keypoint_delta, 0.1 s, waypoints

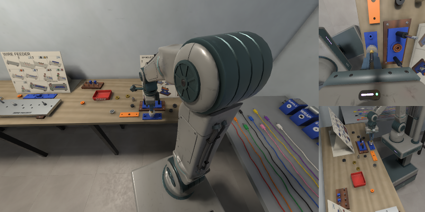R -46 473 422, 0 100 0, -3 0 100, 9. Camera 556, 0 73 68, 100 0 0

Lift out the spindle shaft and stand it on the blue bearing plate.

R500506500500501509500501491
